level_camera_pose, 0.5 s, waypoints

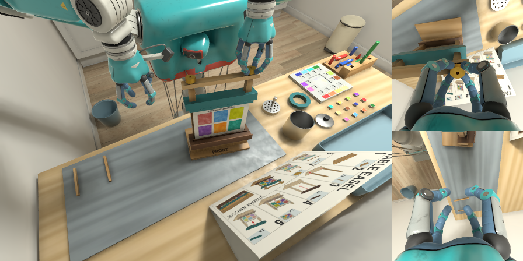R -152 340 332, 0 100 0, -53 0 -85, 40, tips 0 -27 123, 27 0 123, 0 27 123, -27 0 123. L 143 328 423, 4 98 -19, 66 12 74, 22, tips 0 17 122, 17 0 122, 0 -19 123, -18 0 123. Base. Camera 646, -2 83 55, 100 2 0
R462585333500600500447500415040t500500500i500500500m500500500r500500500 L536582356504598481566512574022t500500500i500500500m500500500r500500500 B500500500

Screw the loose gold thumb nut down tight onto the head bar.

L536581356504598481503519598032t500505499i505500500m500496499r496500499
